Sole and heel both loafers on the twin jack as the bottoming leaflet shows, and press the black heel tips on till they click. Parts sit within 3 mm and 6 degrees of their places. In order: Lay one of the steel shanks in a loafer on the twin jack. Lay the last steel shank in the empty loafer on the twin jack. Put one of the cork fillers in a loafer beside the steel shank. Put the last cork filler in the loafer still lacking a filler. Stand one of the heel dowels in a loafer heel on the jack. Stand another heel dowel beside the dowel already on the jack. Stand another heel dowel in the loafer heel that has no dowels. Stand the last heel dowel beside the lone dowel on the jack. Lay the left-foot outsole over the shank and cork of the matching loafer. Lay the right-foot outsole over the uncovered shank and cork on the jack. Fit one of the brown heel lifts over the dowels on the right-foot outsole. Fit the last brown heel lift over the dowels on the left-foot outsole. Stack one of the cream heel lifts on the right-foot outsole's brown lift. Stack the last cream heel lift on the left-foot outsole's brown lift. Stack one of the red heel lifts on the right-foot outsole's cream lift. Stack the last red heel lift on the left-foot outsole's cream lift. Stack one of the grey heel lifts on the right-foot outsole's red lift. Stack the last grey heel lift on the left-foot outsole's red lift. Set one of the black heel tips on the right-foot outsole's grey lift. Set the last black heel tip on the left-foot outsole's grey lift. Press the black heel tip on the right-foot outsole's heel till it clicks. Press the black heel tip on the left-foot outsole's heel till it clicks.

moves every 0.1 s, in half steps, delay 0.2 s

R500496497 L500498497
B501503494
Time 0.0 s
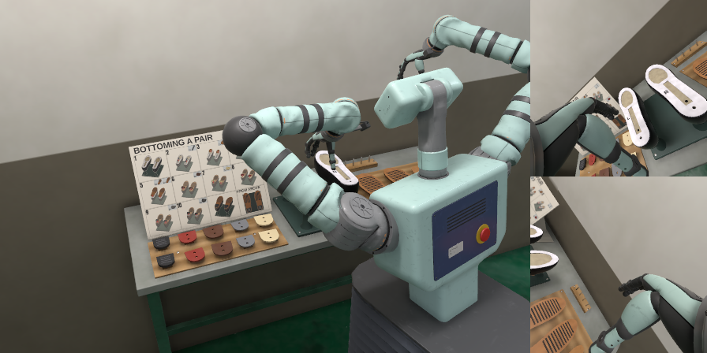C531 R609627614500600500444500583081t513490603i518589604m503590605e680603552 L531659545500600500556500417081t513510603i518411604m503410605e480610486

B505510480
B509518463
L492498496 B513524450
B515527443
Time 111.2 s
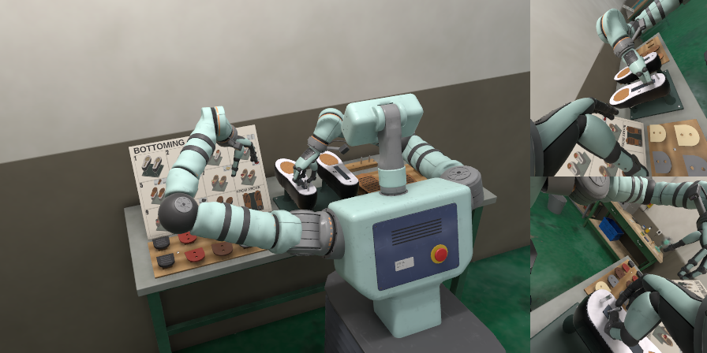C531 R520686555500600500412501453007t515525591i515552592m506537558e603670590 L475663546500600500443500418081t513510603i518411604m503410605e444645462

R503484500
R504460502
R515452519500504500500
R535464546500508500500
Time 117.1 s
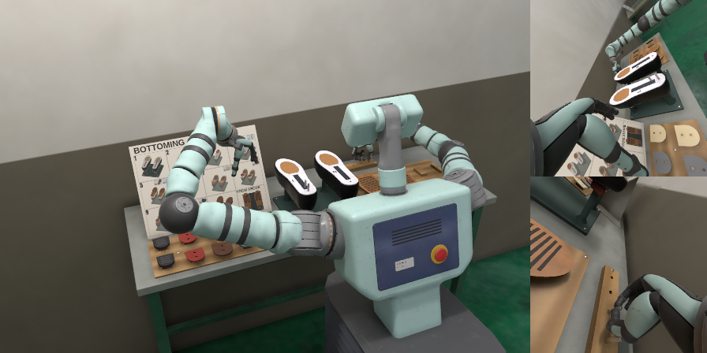C531 R581719651500600500401500512000t515530590i516545591m506537561e644682590 L475663546500600500443500418081t513510603i518411604m503410605e444645462

R500446490498498501500m500500497
R493438475498494501500
R483438450500488500500m500500497
R476438429500484500500
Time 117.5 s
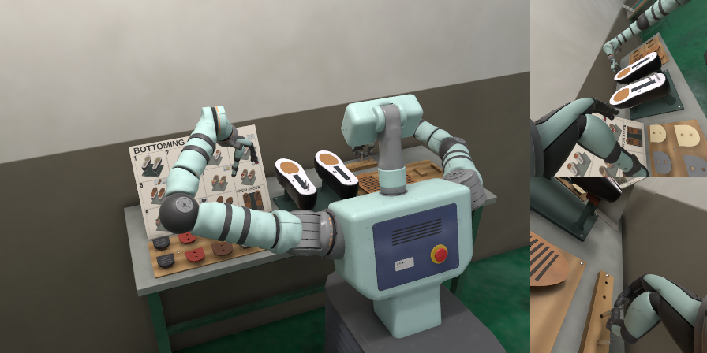C531 R581711650500600500401500511000t515531590i516545592m506537557e645677590 L475663546500600500443500418081t513510603i518411604m503410605e445645462

R472442417498482501500
R471444413498482501500
R471444413498480501500
R469444414498480501500
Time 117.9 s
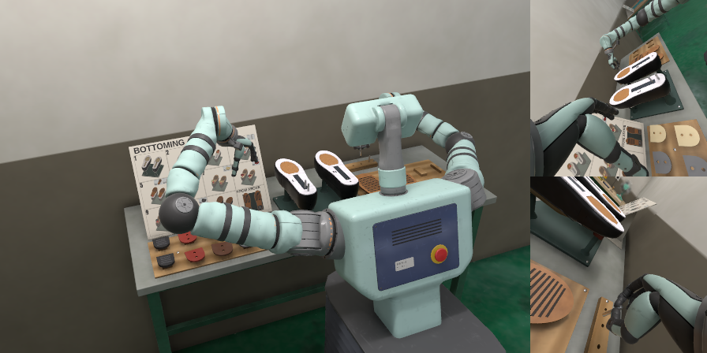C531 R575698635500600500400500499000t515531590i516545592m506537555e650673589 L475663546500600500443500418081t513510603i518411604m503410605e444645462

R469444414498480501500e490488503
R471446413497480500500e484490505
R470448411497480500500
R468454410498480501500
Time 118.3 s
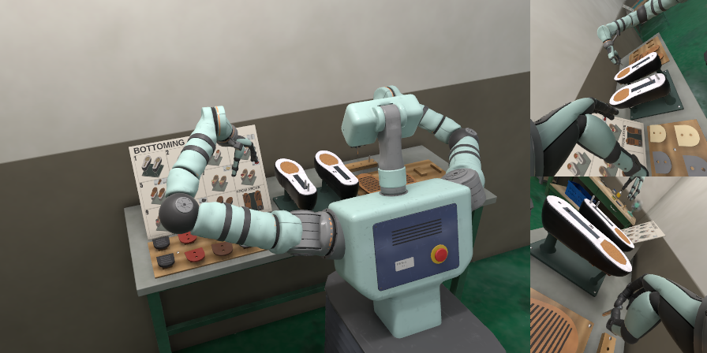C531 R568687616500600501401500484000t515531590i516545592m506537555e649669589 L475663546500600500443500418081t513510603i518411604m503410605e444645462

R467462408498478501500
R466474404498478501500
R466484401498478501500
R467492406497478500500
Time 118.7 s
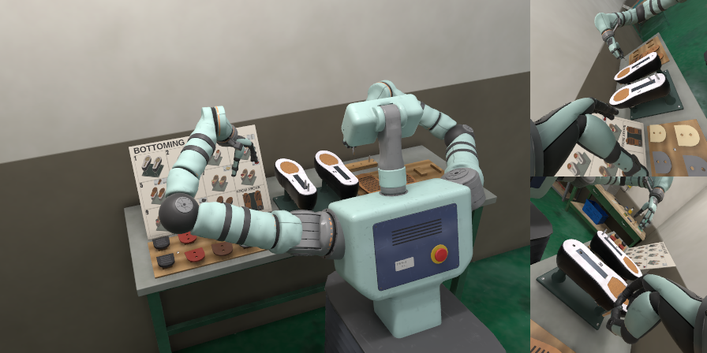C531 R561678597500600501405500469000t515531590i516545592m506537555e645667590 L475663546500600500443500418081t513510603i518411604m503410605e444645462

R472496417497480500500
R480502437498486501500
R488510463498492501500
R496510483
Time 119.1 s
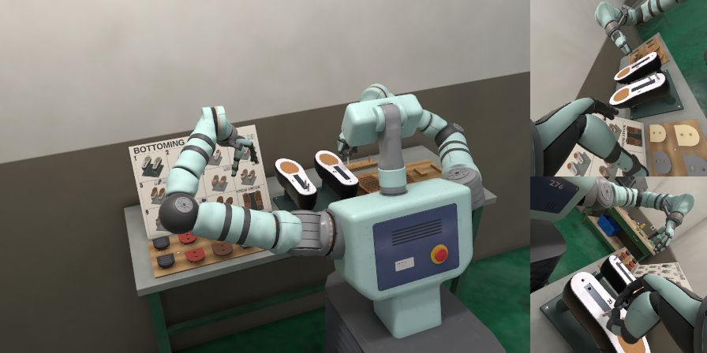C531 R554677578500600500410500456000t515531590i516545592m506537555e637668592 L475663546500600500443500418081t513510603i518411604m503410605e444645462

hold
hold
hold
R502498499500498500500
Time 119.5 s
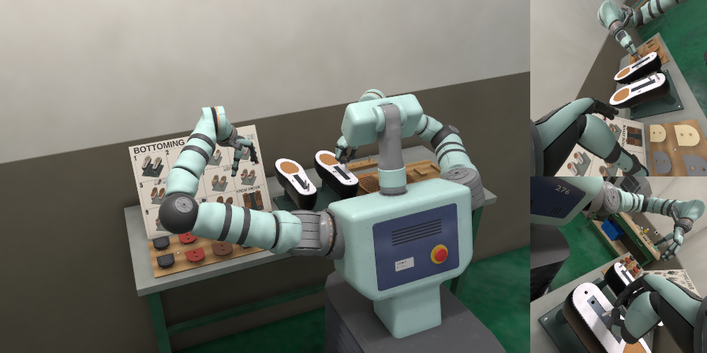C531 R553679575500600500411500454000t515531590i516545592m506537555e637669592 L475663546500600500443500418081t513510603i518411604m503410605e444645462

hold
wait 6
R504498499
hold
hold
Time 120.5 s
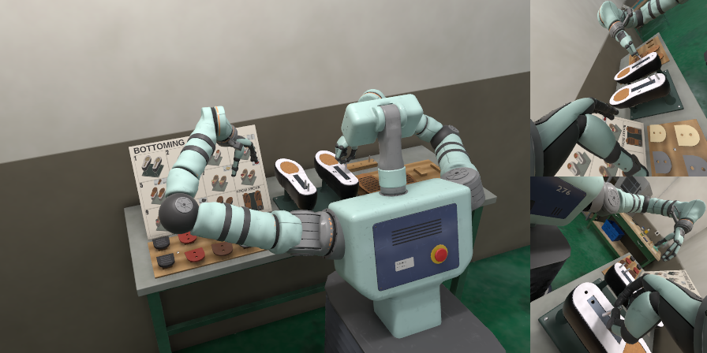C531 R553679575500600500412500453000t515531590i516545592m506537555e637669592 L475663546500600500443500418081t513510603i518411604m503410605e444645462

hold
hold
Rt502504499i500496498m500501499
hold
hold
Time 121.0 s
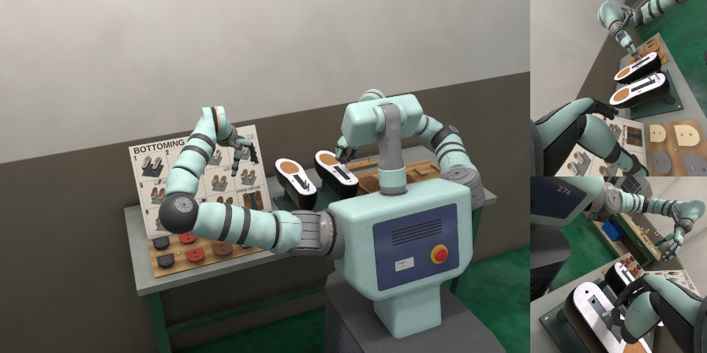C531 R553679575500600500412500453000t515531590i516545592m506537555e637669592 L475663546500600500443500418081t513510603i518411604m503410605e444645462

R505498481
R508500462
R509502457
R509502457
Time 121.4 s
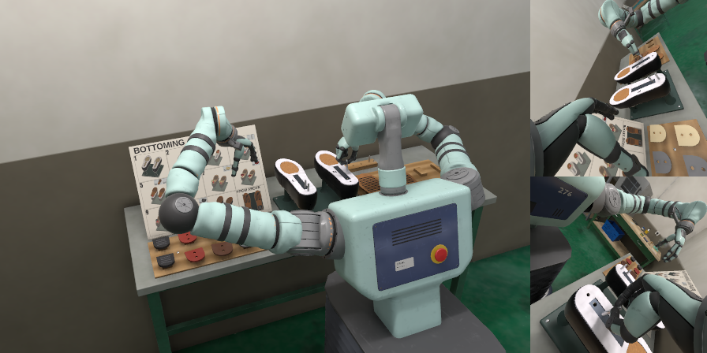C531 R554679571500600500412500453000t516531591i516545592m506538554e637669592 L475663546500600500443500418081t513510603i518411604m503410605e444645462

R508502462500502500500
R507504471
R505506483500500500500
R503506495
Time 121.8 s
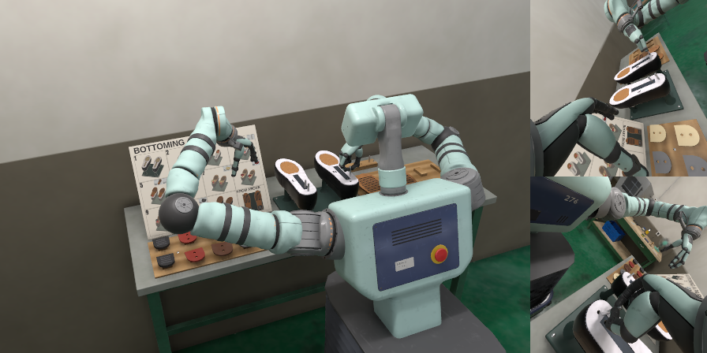C531 R555681563500600500411500454000t516531591i516545592m506538554e637670592 L475663546500600500443500418081t513510603i518411604m503410605e444645462

R502506499
R500504500
R499502498
R500504497
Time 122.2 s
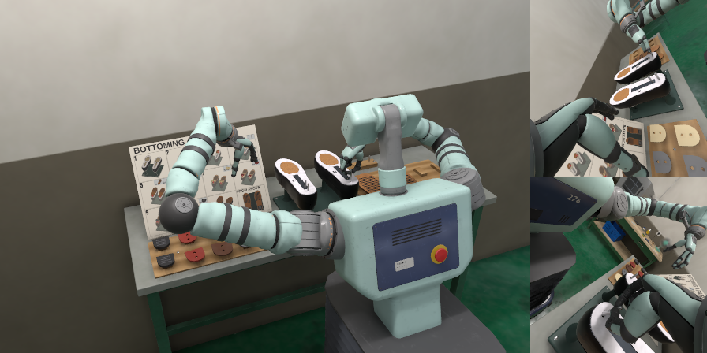C531 R555682563500600500411500454000t516531591i516545592m506538554e637671592 L475663546500600500443500418081t513510603i518411604m503410605e444645462

R502508499
R504510499
R504512499
R504514499
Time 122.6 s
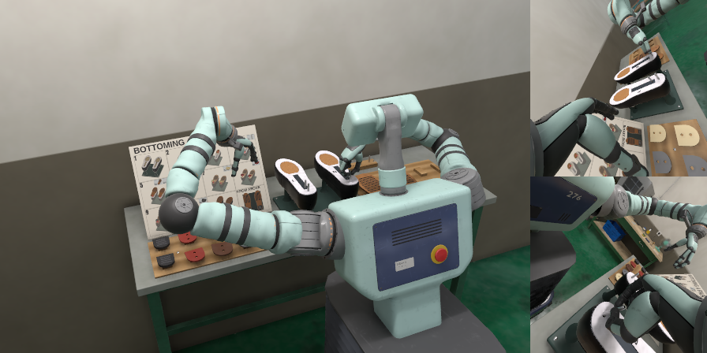C531 R555684563500600500411500454000t516531591i516545592m506538554e637672592 L475663546500600500443500418081t513510603i518411604m503410605e444645462

R504510499t500503498
hold
hold
hold
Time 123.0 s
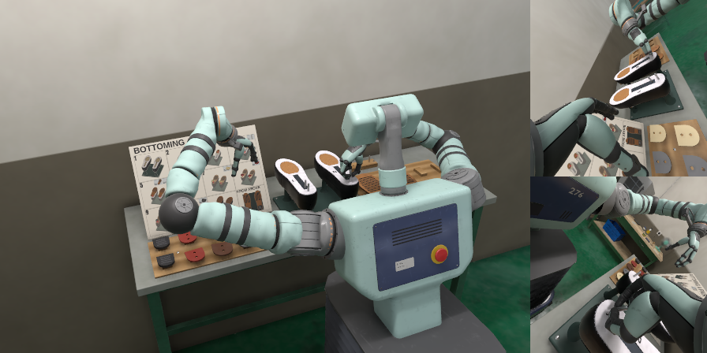C531 R555685563500600500411500454000t516530590i516544591m506538553e638673592 L475663546500600500443500418081t513510603i518411604m503410605e444645462

R502492499
R502480499
R503474503t499504499i501497499
R500476510t499503499i500498499m500499501
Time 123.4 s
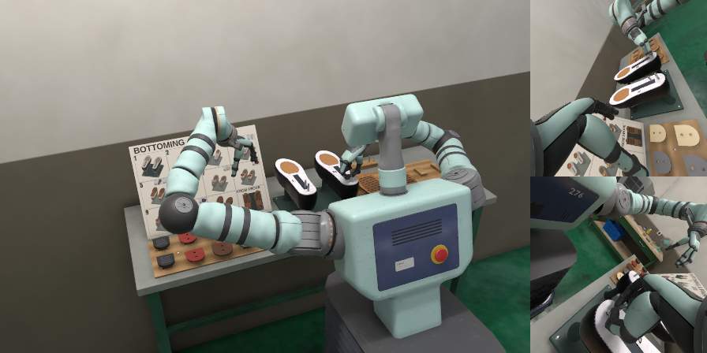C531 R555684563500600500411500454000t516530590i516545592m506538554e637672592 L475663546500600500443500418081t513510603i518411604m503410605e444645462

R499486521m500499502
R498494532
R497498538
R496498537t500503499i501496498
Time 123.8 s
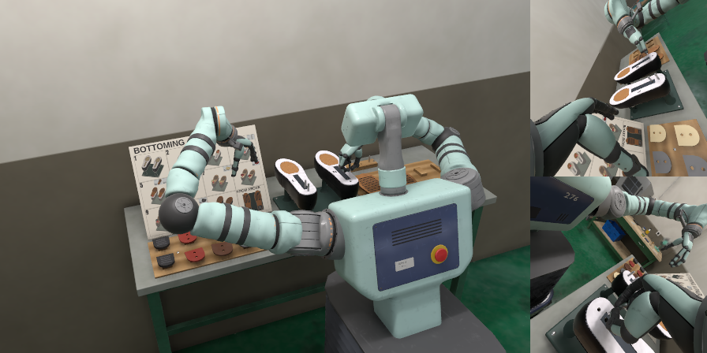C531 R555681567500600500411500454000t515531591i516545592m506537555e637671592 L475663546500600500443500418081t513510603i518411604m503410605e444645462

R498502530t500504499
R499504521t500504498m500500499
R500502510
hold
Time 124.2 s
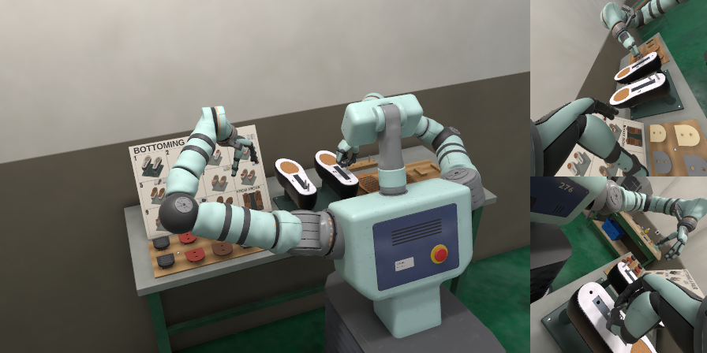C531 R554682574500600500411500454000t515531591i516545592m506537556e638670592 L475663546500600500443500418081t513510603i518411604m503410605e444645462

hold
hold
hold
hold
R506498479
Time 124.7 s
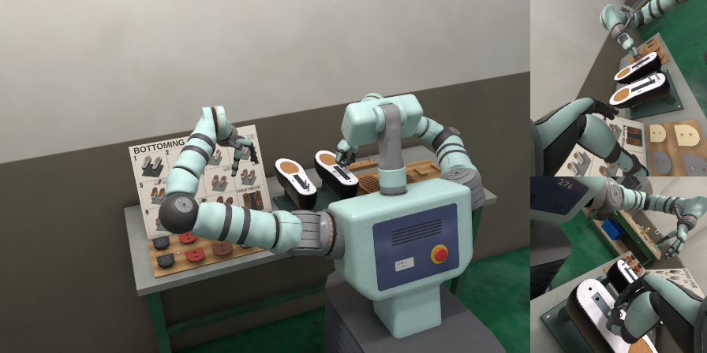C531 R554682575500600500411500454000t515531590i516545592m506537555e638670592 L475663546500600500443500418081t513510603i518411604m503410605e444645462

R509500460
R511502453
R511502453
R508504462
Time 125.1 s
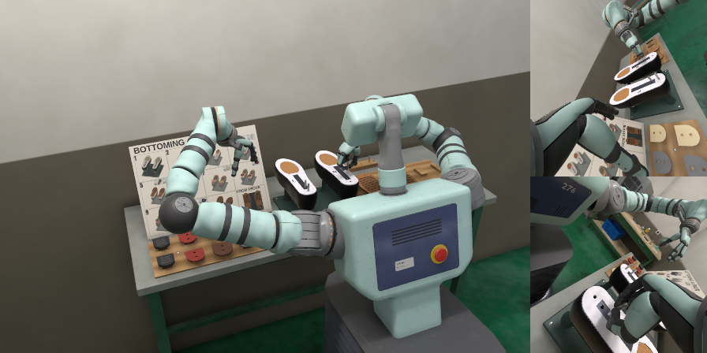C531 R555683568500600500411500454000t515531590i516545592m506537555e638671592 L475663546500600500443500418081t513510603i518411604m503410605e444645462

R506506472
R503506485
R501506494497498500500
R500506500
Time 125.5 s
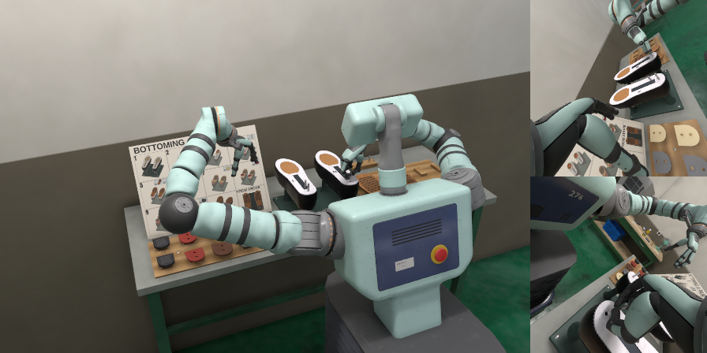C531 R556684562500600500411500454000t515531590i516545592m506537555e638672592 L475663546500600500443500418081t513510603i518411604m503410605e444645462

R500504500
R502504499
R503504497
Rt501503499i500497498
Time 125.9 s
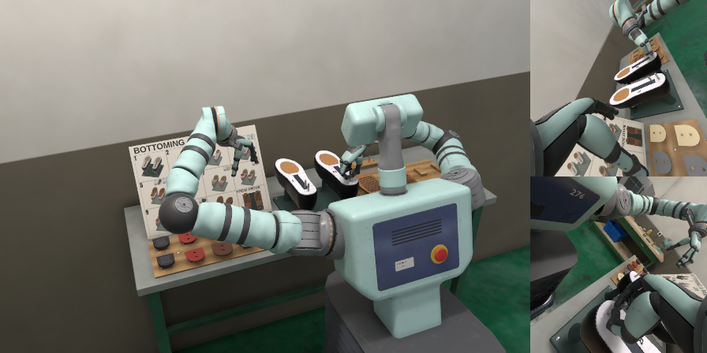C531 R555686562500600499412500453000t515531590i516545592m506537555e638674592 L475663546500600500443500418081t513510603i518411604m503410605e444645462

Rt501502499m500500501
R502498499
Rm500500502
hold
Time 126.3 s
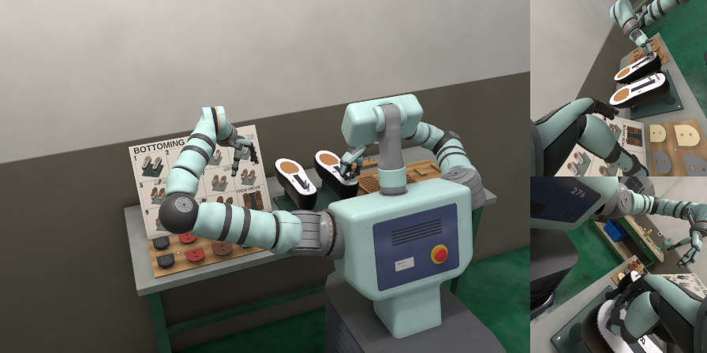C531 R555687562500600499412500453000t515530591i516545592m506537555e638674592 L475663546500600500443500418081t513510603i518411604m503410605e444645462

R502502499
R503506500
R503508500
R503508500
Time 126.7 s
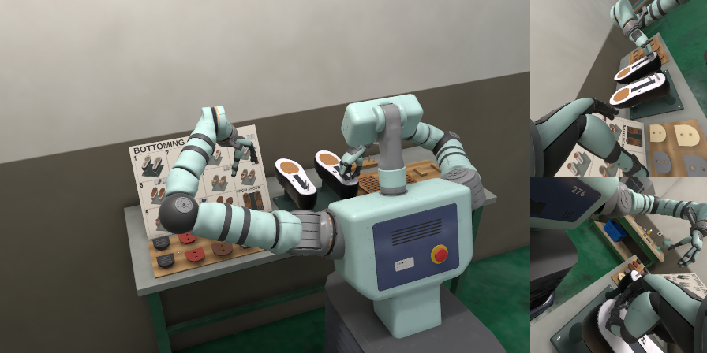C531 R555688562500600499412500453000t516530591i516545592m506537556e638675592 L475663546500600500443500418081t513510603i518411604m503410605e444645462

Rt500503499
hold
hold
Rt500501499i500498499
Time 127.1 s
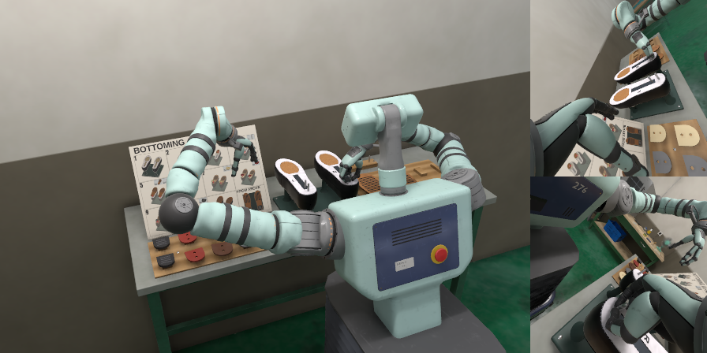C531 R555689563500600499412500453000t516530591i516545592m506537556e639675592 L475663546500600500443500418081t513510603i518411604m503410605e444645462

Rt500499500i500499500
Ri500501500
Rt500498500i500502500
Rt500498500i500503500
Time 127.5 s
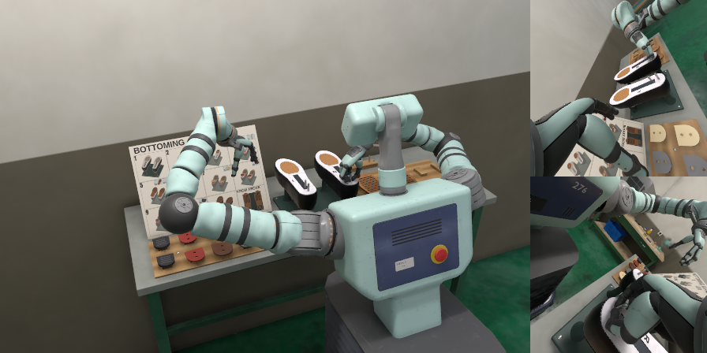C531 R555689563500600499412500453000t516529591i516545592m506537556e639675592 L475663546500600500443500418081t513510603i518411604m503410605e444645462

Rt500497500i500503500
Rt500496500i499507500m500500502
R503498497t499498500m500500504
Rm500500504
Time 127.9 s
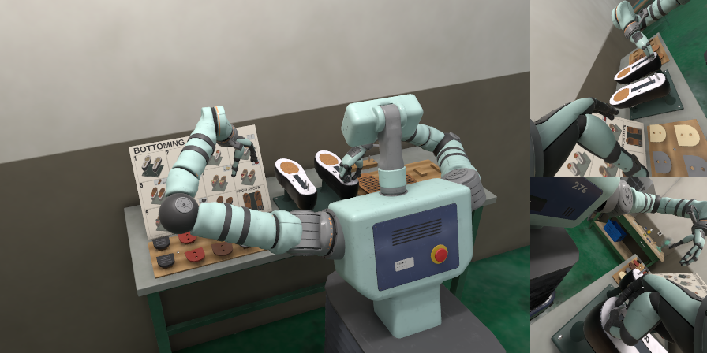C531 R555689563500600499412500453004t515527591i515549592m506537557e639675592 L475663546500600500443500418081t513510603i518411604m503410605e444645462

Rm500500503
R502486499m500500502
R502462499
R507448512501504502500
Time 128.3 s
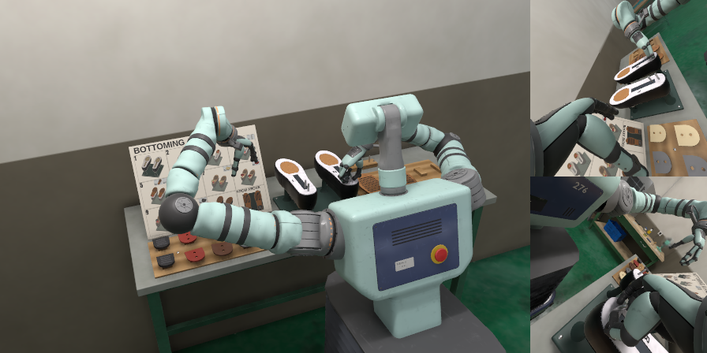C531 R556688563500600499412500453007t515526591i515554592m506537561e639675592 L475663546500600500443500418081t513510603i518411604m503410605e444645462

R515446534501508502500
R525458560500512500500
R534478580500514500500
R539496592502516499500
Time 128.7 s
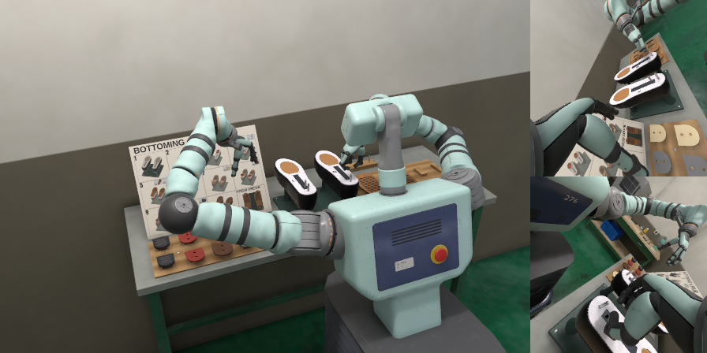C531 R558678570500600499409500458007t515526591i515554592m506537562e642669591 L475663546500600500443500418081t513510603i518411604m503410605e444645462

R538504595502518499500
R537510594502520499500
R536518592503518500500
R536528589503518500500
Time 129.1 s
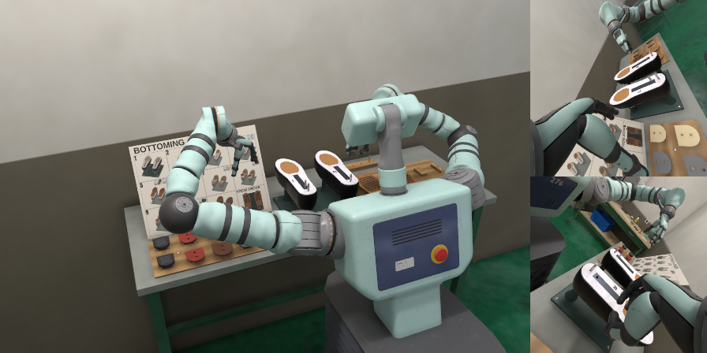C531 R566679591500600499405500470007t515526591i515554592m506537562e651668588 L475663546500600500443500418081t513510603i518411604m503410605e444645462

R536536589502518499500
R535540588502518499500
R534542586503518500500
R532544584502516499500
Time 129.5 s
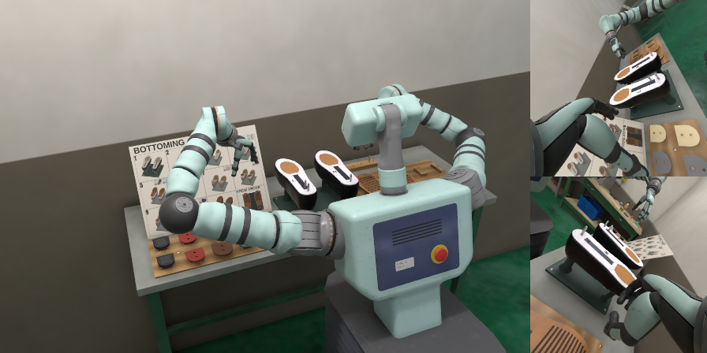C531 R574686611500600499401500483007t515526591i515554592m506537562e656670586 L475663546500600500443500418081t513510603i518411604m503410605e444645462

R532542584502516499500
R534542586503518500500
R535544585503518500500
R534544583502516499500
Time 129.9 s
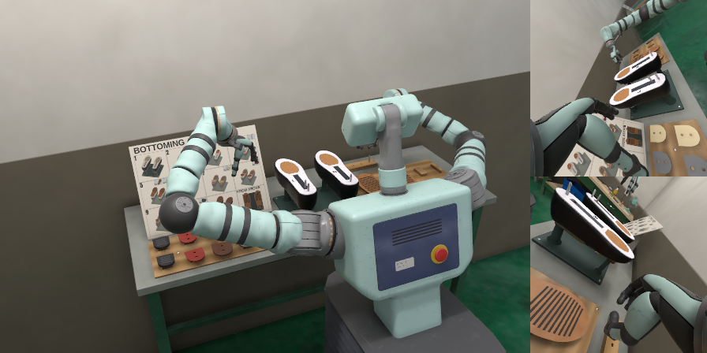C531 R581696630500600499400499496007t515526591i515554592m506537562e655673586 L475663546500600500443500418081t513510603i518411604m503410605e444645462

R532544584502516499500
R529542577504516499500
R523542564504514499500
R516538541502510499500
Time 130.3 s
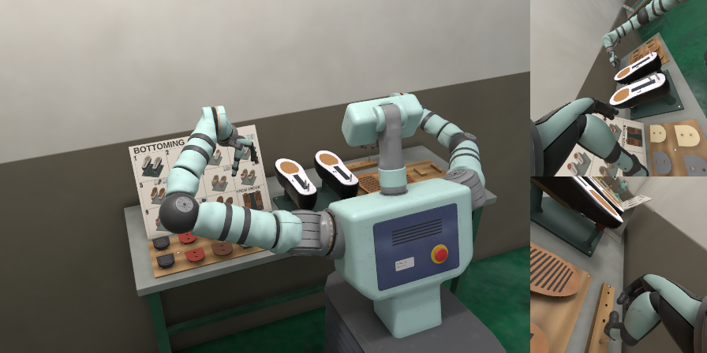C531 R588706648499600499400499507007t515526591i515554592m506537562e649675589 L475663546500600500443500418081t513510603i518411604m503410605e445645462

R507534518
R503524503
hold
hold
